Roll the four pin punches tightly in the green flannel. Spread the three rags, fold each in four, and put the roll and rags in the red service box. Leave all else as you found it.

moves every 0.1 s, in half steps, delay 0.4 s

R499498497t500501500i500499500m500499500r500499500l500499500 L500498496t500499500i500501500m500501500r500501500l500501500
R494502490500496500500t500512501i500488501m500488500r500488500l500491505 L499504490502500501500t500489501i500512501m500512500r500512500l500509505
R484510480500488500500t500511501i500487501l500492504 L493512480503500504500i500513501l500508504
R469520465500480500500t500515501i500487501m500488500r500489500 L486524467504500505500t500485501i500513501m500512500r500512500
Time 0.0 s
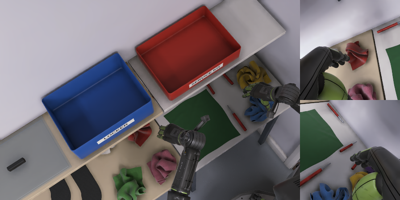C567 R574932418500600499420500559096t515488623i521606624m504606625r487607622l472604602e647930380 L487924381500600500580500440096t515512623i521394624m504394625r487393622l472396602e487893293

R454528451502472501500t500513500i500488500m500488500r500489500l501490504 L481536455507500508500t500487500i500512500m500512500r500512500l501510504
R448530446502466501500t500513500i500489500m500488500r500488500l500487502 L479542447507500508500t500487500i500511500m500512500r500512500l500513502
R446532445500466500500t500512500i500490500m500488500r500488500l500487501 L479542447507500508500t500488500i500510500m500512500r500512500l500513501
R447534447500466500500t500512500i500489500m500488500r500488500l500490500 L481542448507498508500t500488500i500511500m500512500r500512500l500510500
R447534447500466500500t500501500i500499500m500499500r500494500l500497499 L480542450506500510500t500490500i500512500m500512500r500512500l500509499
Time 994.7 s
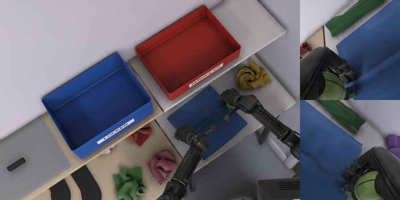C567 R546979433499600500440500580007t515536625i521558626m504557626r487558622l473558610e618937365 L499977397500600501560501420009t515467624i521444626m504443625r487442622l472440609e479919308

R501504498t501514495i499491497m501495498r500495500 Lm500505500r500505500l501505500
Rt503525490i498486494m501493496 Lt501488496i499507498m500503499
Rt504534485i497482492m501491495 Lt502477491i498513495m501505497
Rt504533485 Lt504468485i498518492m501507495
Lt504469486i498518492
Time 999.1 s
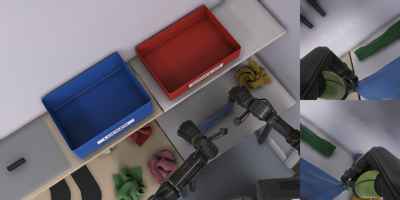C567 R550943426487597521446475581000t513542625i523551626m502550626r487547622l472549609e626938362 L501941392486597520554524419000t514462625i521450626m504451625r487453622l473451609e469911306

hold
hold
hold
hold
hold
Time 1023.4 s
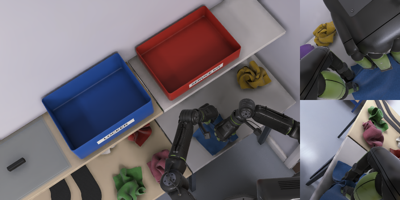C567 R540963387500600500417500445000t515531623i521547624m506546625r487547622l473549609e626929375 L525962409500600500417500444000t515463626i521449626m506448626r488454622l472451610e485901326

R500482496501498498500 L500484496
R500466496504496497500 L501468494502498501500
R503452495505492496500 L500452491502494501500
R508444491506490494500 L501444487500490500500
R509448489507488492500 L500448484501486498500e467476489
R511462488505484491500 L499460481502484497500e466480483
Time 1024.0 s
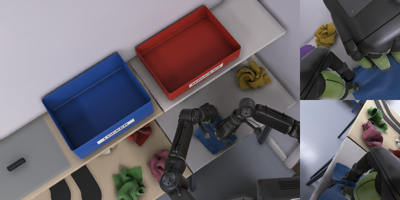C567 R541961387500600500417500445000t515531623i521547624m506546625r487547622l473549609e625929376 L525960409500600500417500444000t515463626i521449626m506448626r488454622l472451610e484900326

R514476487505480491500 L498476476502480497500
R517488486507476492500 L500488472505476496500
R517494486507474492500 L500494470505474496500
R517496486507474492500 L499496469505474496500
R517496486508474493500e499482513 L500498468505474496500
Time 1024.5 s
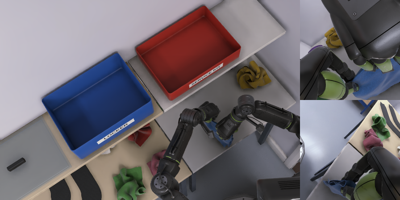C567 R543948386506600505424508436000t515531623i521547624m506546625r487547622l473549609e623924382 L526947406501600501423501436000t515463626i521449626m506448626r488454622l472451610e475895323

R518498487508474493500e505476519 L501498469507474495500
R518496487508474493500e504478518 L501496469506474497500
R517496486507474495500e505478516 L502498467505472496500
R516496488509476496500e506474517 L503496470506472497500
R516498488509476496500e503478515 L503498470506474497500
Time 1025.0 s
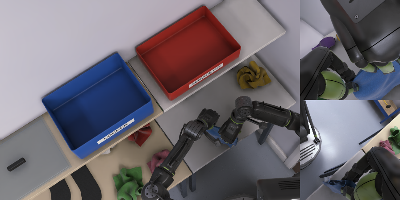C567 R547947383510598514442517420000t515531623i521547624m506546625r487547622l473549609e622920385 L526946399504600506441507420000t515463626i521449626m506448626r488454622l472451610e467895314

R516498488509474496500e503478515 L502498467506474497500
R518498489509474496500e505476516 L505500466507474499500
R518500489508474498500e505480512 L505502466507474499500
R518504489508474498500 L507504467507472499500
R517504491508474498500e505486507 L508504465507472499500
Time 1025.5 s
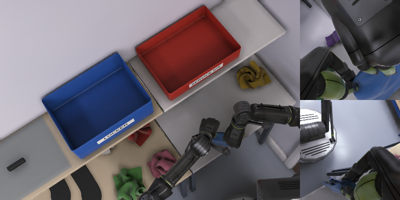C567 R551946381510597524462526411000t515531623i521547624m506546625r487547622l473549609e623914390 L527945391505599513461514409000t515463626i521449626m506448626r488454622l472451610e463901306

R516504488508474498500e508480511 L509506464509474500500
R515504490510474499500e507484508 L510506466508474502500
R517506491509474500500 L511508465506472501500
R517506491509474500500 L511508465508472502500
R515506490509474500500 L512508466508474502500
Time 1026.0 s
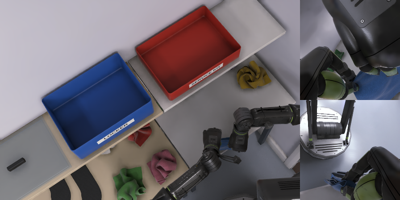C567 R556947379504594535489535407000t515532623i521547624m506546625r487547622l473549609e624909393 L530946382503598522488522403000t515463626i521449626m506448626r488454622l472451610e465911299

R514506492507476499500 L512510466508474502500
R514510492506476501500 L512514466505474503500
R511522492504476500500 L513524468503476502500
R509534496498480499500 L511536472503478504500e534530492
R507546499494484499500 L508550477501482503500e528524491
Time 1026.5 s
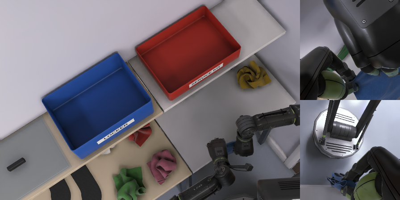C567 R559949376494590542512543410000t515532623i521547624m506546625r487547622l473549609e626907394 L533947373497595530512530405000t515463626i521449626m506448626r488454622l472451610e473922296

R503554502491488495500 L507560483497486501500
R500558504487492495500 L501564489493490501500
R499560506485494494500t504532486 L497562496491494500500
R499548506489498496500 L496552500491498500500
R497534505492500498500 L495538502492500498500e498500499
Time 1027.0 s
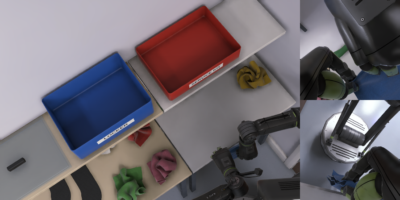C567 R562956375485590540531543415000t515532623i521547624m506546625r487547622l473549609e628908392 L537955367489594533532535412000t515463626i521449626m506448626r488454622l472451610e482931293

R498518503495502497500 L496522500
hold
hold
hold
hold
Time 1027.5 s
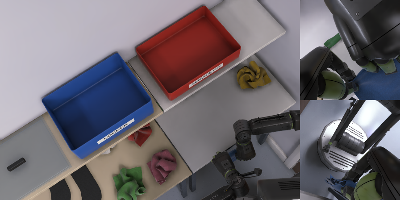C567 R561971376487595529537532413000t515532623i521547624m506546625r487547622l473549609e627913390 L537969366489596527537529412000t515463626i521449626m506448626r488454622l472451610e486934290

hold
hold
hold
hold
hold
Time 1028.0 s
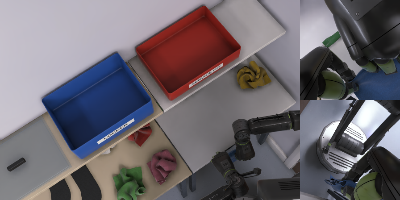C567 R561971376488595528537530412000t515532623i521547624m506546625r487547622l473549609e627913390 L537970366490596527537529412000t515463626i521449626m506448626r488454622l472451610e485934290

hold
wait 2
R496502511500502500500 L495504504493502501500
R492504523498502499500 L493508517488502500500
R486506533494502499500 L486512529488502498500
R481508542492502498500 L481512538486502497500
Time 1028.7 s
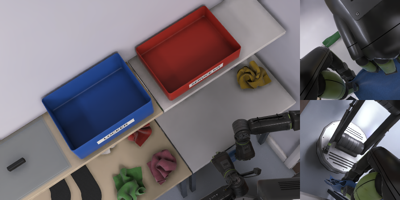C567 R561971376488595528537530412000t515532623i521547624m506546625r487547622l473549609e627913390 L537970366490596527537529412000t515463626i521449626m506448626r488454622l472451610e485934290

R479508546490502497500 L478512543486500497500
R481508547491502495500 L478512543487500495500e499482531
R482506545493502496500 L478508543487502495500
R482502545494502499500 L478506543486502497500
R481500547494502499500 L478504543487500495500
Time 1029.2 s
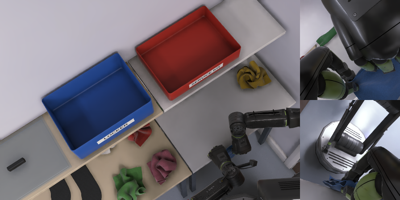C567 R558973382490597524537526411000t515532623i521547624m506546625r487547622l473550609e623913391 L534972372492598519537520409000t515463626i521449626m506448626r488454622l472451610e486933294

R481500547495500497500 L478502543489500496500
R480498548495500497500 L478502543489502496500
R480498548495502497500 L477502545487502495500
R481498547495502497500 L477502545487500495500e509474542
R481498547495502497500 L477502545486500497500
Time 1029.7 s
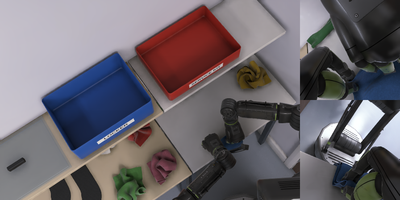C567 R552976396493599515538517409000t515532623i521547624m506546625r487547622l473550609e614911392 L529975386497600506538507408000t515463626i521449626m506448626r488454622l472451610e486929302

R481498547497502498500 L478500543484502496500
R483496543497500498500 L479500541485502494500
R486496533497500498500 L483500534489500496500
R489496524498502499500 L487498523490500497500
R495496513
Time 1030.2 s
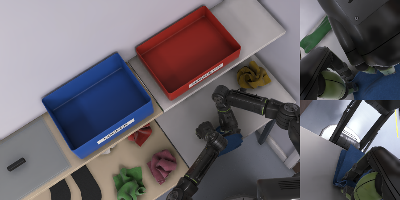C567 R547976408496599509538510408000t515532623i521547624m506546625r487548622l473550609e600908392 L523975398501600494538494408000t515463626i521449626m506448626r488454622l472451610e489923312

L498498499
hold
hold
Rt504529489i498486493m499493496r500502500l499501501 Lt504465483i498519491m499509494r500497500l500498500
Rt502514496i500501499m498505499r500509500l498509502 Lt502484493i499504498m498498498r500492500l499491501
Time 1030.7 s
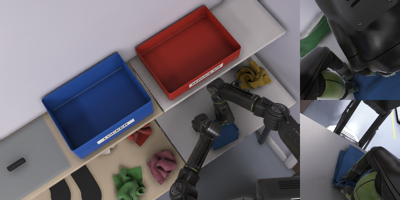C567 R544976416497600506538507408000t515532623i521547625m506546625r487548622l473550609e587904391 L520975405505599486538486409000t515463626i521449626m506448626r488454622l472451610e493918320

Rt501497500i500517501m499518500r499518501l498516501 Lt500506498i500487500m498488499r499482501l499480501
Rt500490501i500522501m499521500r500520501l499520500 Lt500515499i500486499m499483500r500481500l500478500
Rt500486502i499522500m500519500r501512499l501515499 Lt500519500i500481499m499483500r500487500l501485499
R500498496t500490501i500512500r501508499 Lt500513500i500488499m500491500r500491499
Rt500497500i500503500m500504500l501504499 Lt500504500i500494500r500495500l501498499
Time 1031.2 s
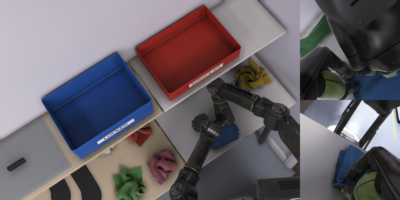C567 R544976416497600507538507408000t515533623i521549625m505548626r487550622l472552610e587904391 L520975405504599487538486409000t515462625i521447626m505446626r488451622l472449610e493918320

Ri500499500 Li500499500m500501500
Li500501500
Li500501500
hold
hold
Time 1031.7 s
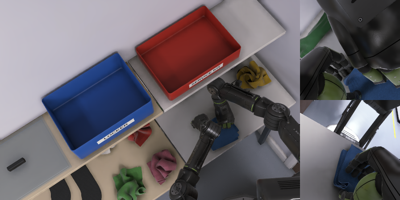C567 R544976416497600507538508408035t515522624i521572626m504572625r487570622l472572609e588904391 L520975405504599486538485409035t515478624i521428625m504428625r487430622l472427609e493918320

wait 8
R501496494
hold
hold
hold
R498492499502498501500 L496490503501500498500
R495486504506498501500 L492480509504498497500
R494478510508500502500 L492474514
R495472513511500504500 L494472515503500499500
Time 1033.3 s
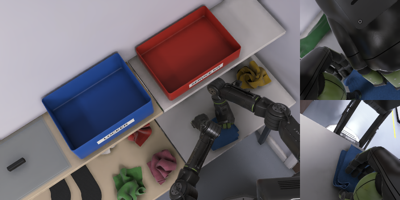C567 R544976415497600507538508408034t515523624i521571625m504572625r487571622l472573609e588904391 L520975405504599486538485409034t515478624i521429625m504429625r487429622l473427609e493918320

R495468513513500505500 L493468517503500502500
R496468511511500504500 L492468514505500503500
R496468507509500505500 L495468509506500501500
R498466503509500505500 L495466504506500501500
R498464499510500503500 L497464501507500504500
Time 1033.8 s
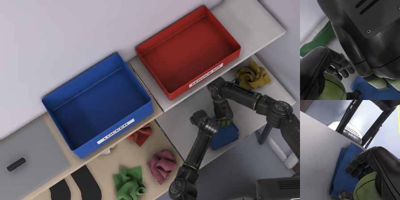C567 R542971419494599514538515409034t515523624i521571625m504572625r487571622l472573609e590902393 L518970409505599488538487408034t515478624i521429625m504429625r487429622l473427609e492916321

R499464497508500502500 L498464499507500504500e486488501
R499470497505500503500e514484508 L499470497508500502500
R500478496505500503500 L500478496
L500488496502500501500
R501496498
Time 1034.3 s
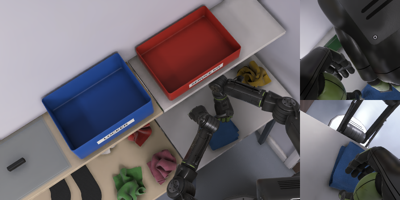C567 R541962421490597523538525411034t515523624i521571625m504572625r487571622l472573609e596900395 L517961412503600494538493408034t515478624i521429625m504429625r487429622l473427609e491913322

hold
hold
R497496496498508499500t500494500i500506500m500506500r500506500l500506500 L493496492502500501500
R496496495498516499500t500482500i500518500m500518500r500515501l500518500 L485494485503498502500
R494494494496526500500t500481500i500519500m500518500r500515501l500518499 L478492478503498502500
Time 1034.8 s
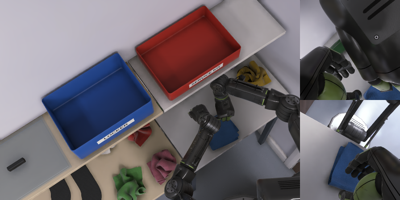C567 R541959421489596526537528411034t515523624i521571625m504572625r487571622l472573609e599898397 L517958411502600497538497408034t515478624i521429625m504429625r487429622l473427609e488912322

R494494494496534500500r500514500 L471490474505498503500
R493494496496536500500 L469490473508496502500
R493496496496536500500i500501500r500504499 L470492472506496501500
R493496496493536501500 L470490472505496503500
R493494496493536501500 L470490472507496504500
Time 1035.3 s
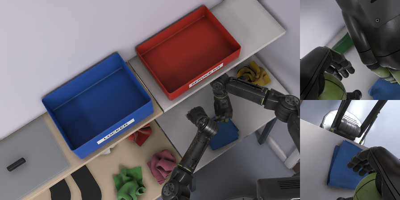C567 R541958421493597524523525406067t515506624i521588626m504588626r487586623l472591609e599898397 L514957408500600499539499408034t515478624i521429625m504429625r487429622l473427609e485913319

R493494496496536500500 L472490473507496504500
R495496497496536500500 L473490471505496503500
R496496495495536502500 L473488471507496504500e473498474
R496496495495536504500 L473488471507496504500
R496496495495536504500 L475488470507496504500
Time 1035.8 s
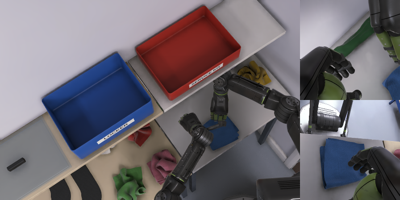C567 R539958420501598520493520402073t515503624i521591626m504590625r487591622l472592608e599900396 L506955402498600505542506410034t515478624i521429625m504429625r487429622l473427609e478915311

R495498497495536504500 L476488468507494504500
R496500495494536506500 L476486468509494505500
R496498495494536506500 L476486468509494505500
R497500496495536504500e526508499 L478488469507494504500
R496500495495536504500 L482488471507496504500
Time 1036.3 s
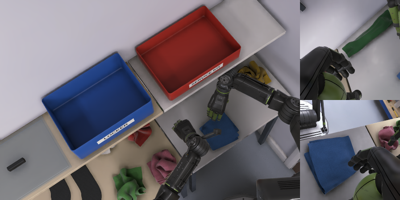C567 R537957420506599513456514411073t515503624i521591626m504590625r487591622l472592608e603902396 L498952394493599512546514412034t515478624i521429625m504429625r487429622l473427609e471916302

R497500496494536506500 L484488475506496506500
R497498496494536506500 L485490478506496506500
R497500496494536506500 L488490480505496503500
R497500496497536505500 L490492481505498503500e488494484
R497500496497536505500 L494492483505498503500
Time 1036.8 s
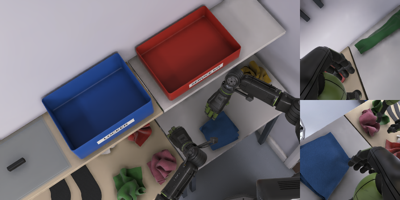C567 R536958419505600507430509429073t515503624i521591626m504590625r487591622l472592608e611905395 L492949387489598519549522416034t515478624i521429625m504429625r487429622l473427609e466917293

R498500495497536505500 L494492485503498502500
R502502492499536502500 L497494489503498502500
R502502492499536502500 L499494493
R502502492499536502500 L501496494502500501500
R502500492500538500500 L499496493502500501500
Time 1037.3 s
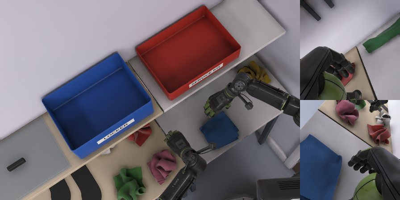C567 R535958418501600501408501460073t515503624i521591626m504590625r487591622l472592608e619910393 L489947382485596524551528419034t515478624i521429625m504429625r487429622l473427609e463916288

R501500489500538500500 L499496493502500501500
R503502490500536500500 L501496494502500501500
R503502490500536500500 L501496494502500501500
R503502490500538500500 L501494494502500501500
R502502492500538500500 L501494494503500502500
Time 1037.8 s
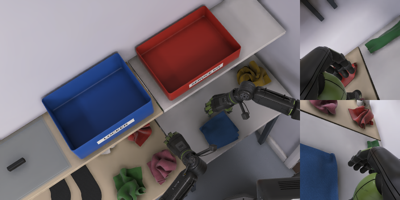C567 R535959416500600500400500495073t515503624i521591626m504590625r487591622l472592608e627912390 L488946381484595526551530420034t515478624i521429625m504429625r487429622l473427609e463916286

R503502490500536500500 L501496494
R504502489500536500500 L501496494502500501500
R505502487500538500500 L501496494502500501500
R506502485500538500500 L501496494
R509502484500536500500 L501496494502500501500
